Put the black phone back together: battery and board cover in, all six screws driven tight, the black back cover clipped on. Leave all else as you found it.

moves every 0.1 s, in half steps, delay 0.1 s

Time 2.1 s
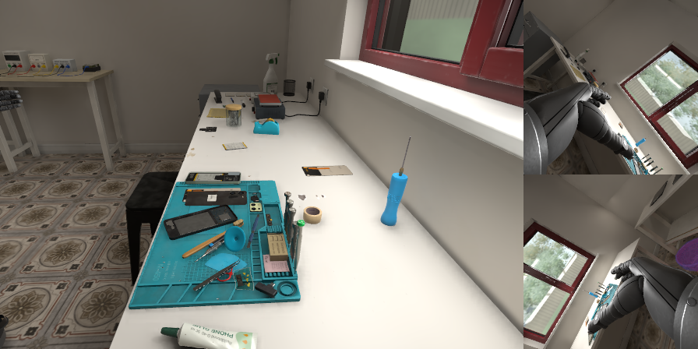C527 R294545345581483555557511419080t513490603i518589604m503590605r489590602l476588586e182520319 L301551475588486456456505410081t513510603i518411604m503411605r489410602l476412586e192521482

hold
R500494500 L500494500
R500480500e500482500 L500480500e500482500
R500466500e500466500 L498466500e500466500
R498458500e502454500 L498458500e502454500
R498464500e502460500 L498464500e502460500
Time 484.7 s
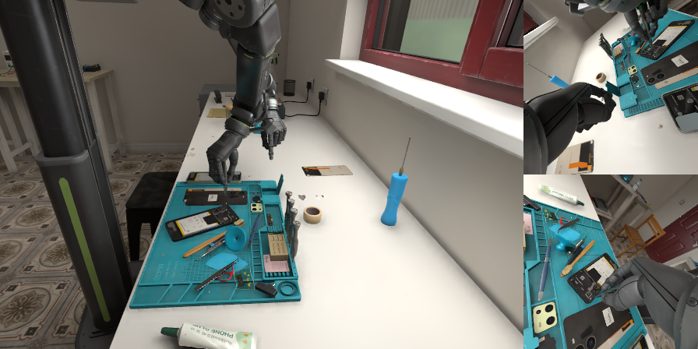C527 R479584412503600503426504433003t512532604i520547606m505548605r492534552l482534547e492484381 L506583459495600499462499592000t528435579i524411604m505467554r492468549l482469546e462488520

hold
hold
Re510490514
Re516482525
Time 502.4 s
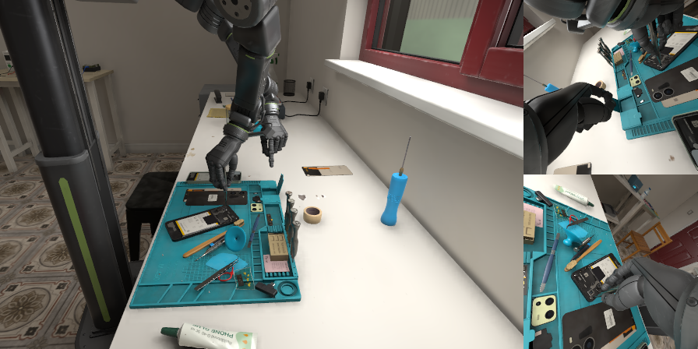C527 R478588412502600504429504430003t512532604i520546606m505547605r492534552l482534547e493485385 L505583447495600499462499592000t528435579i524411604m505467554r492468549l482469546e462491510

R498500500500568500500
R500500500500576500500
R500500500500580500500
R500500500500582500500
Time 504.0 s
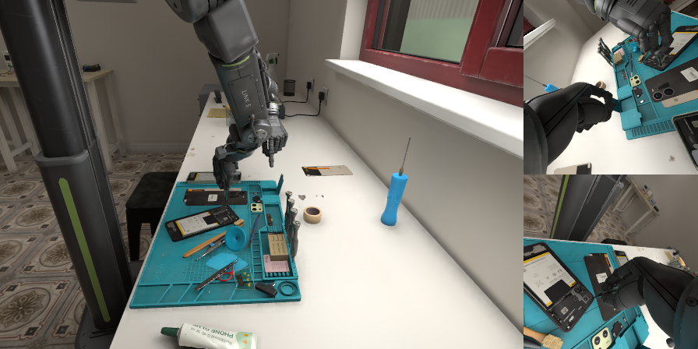C527 R478588411503600498444503583003t512532604i520546605m505547605r492534552l482534547e478483355 L505583446495600499462499592000t528435579i524411604m505467554r492468549l482469546e462491510

R496500499500578500500
R498500500502568500500
R498500502502558500500
R498500502500548498500
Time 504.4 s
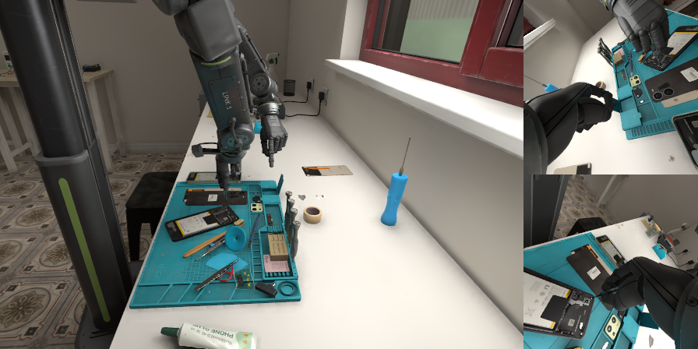C527 R478588411502600497480503598003t512532604i520546605m505547605r492534552l482534547e474482351 L505583446495600499462499592000t528435579i524411604m505467554r492468549l482469546e462491510

R496500501500538500500
R498500502500532500500
R498500502500530500500
R498500502500530500500
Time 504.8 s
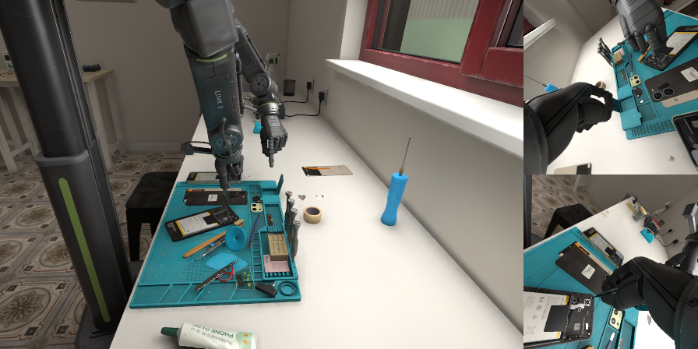C527 R478588411501600497500503600003t512532604i520546605m505547605r492534552l482534547e476480351 L505583447495600499462499592000t528435579i524411604m505467554r492468549l482469546e462491510

R496500501500528500500
R496500501500530500500e509498507
R496500501500530500500
R498500502498532500500
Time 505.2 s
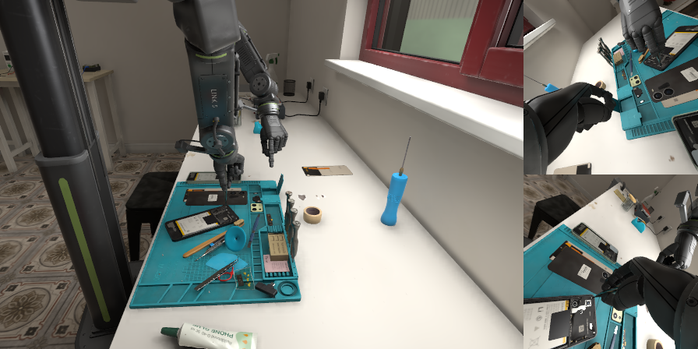C527 R478588411500600497516503599003t512532604i520546605m505547605r492534552l482534547e478479353 L505583446495600499462499592000t528435579i524411604m505467554r492468549l482469546e462491510

R497500504498536500500e500504502
R497500504498538500500
R496500501500542500500
R496500501500544498500e480516489
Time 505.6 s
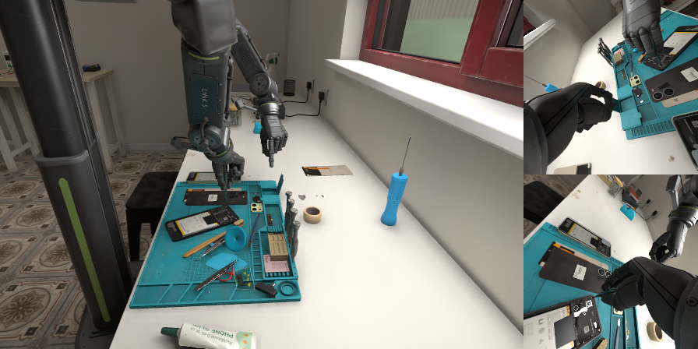C527 R478588411500600496536504593003t512532604i520546605m505547605r492534552l482534547e478480353 L505583446495600499462499592000t528435579i524411604m505467554r492468549l482469546e462491510

R496500501500546498500
R498500502500548500500
R498500502500550500500
R498500502500550500500
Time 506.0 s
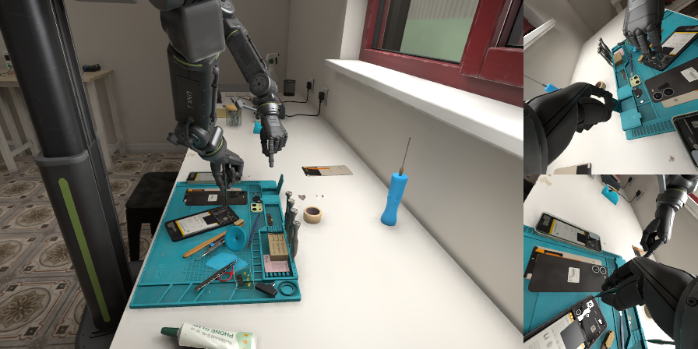C527 R478588411499600496559504581003t512532604i520546605m505547605r492534552l482534547e475482351 L505583446495600499462499592000t528435579i524411604m505467554r492468549l482469546e462491510

R496500501500548500500
R498500502500542500500
R496500501500534500500
R498500502
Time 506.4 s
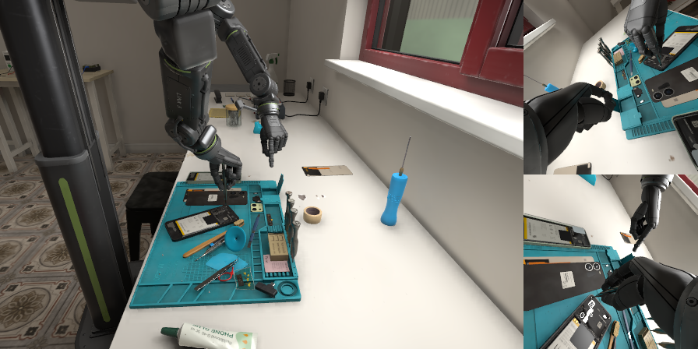C527 R478588411498600497577504564003t512532604i520546605m505547605r492534552l482534547e473485352 L505583447495600499462499592000t528435579i524411604m505467554r492468549l482469546e462491510

hold
hold
hold
R498498502
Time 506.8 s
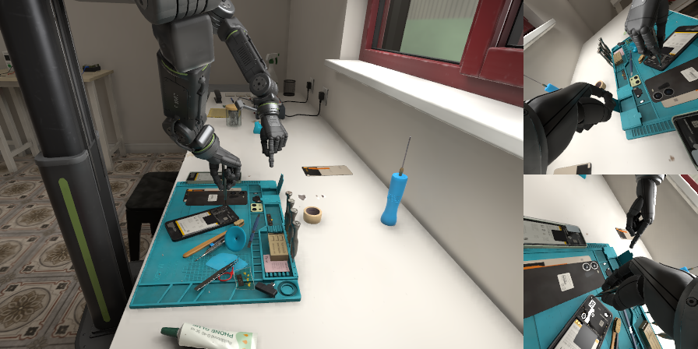C527 R478588411498600497579504561003t512532604i520546605m505547605r492534552l482534547e473485352 L505583446495600499462499592000t528435579i524411604m505467554r492468549l482469546e462491510

R498494502
R498490502
R498488502500498498500
R498490502500484498500
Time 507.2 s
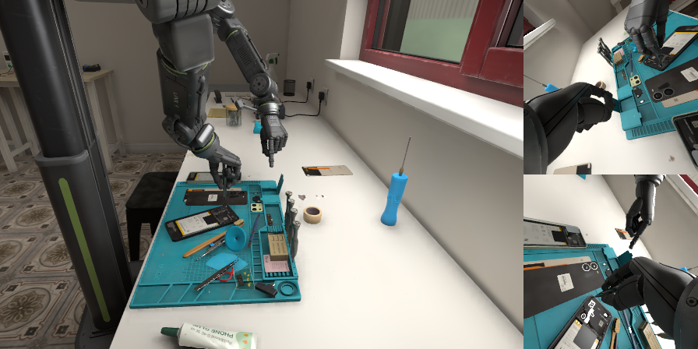C527 R478587411498600497579504561003t512532604i520547606m505548605r492534552l482534547e473485351 L506583446495600499462499592000t528435579i524411604m505467554r492468549l482469546e462491510

R496494499500466500500
R496496499500448500500
R498498498500438500500
R498498500500428500500
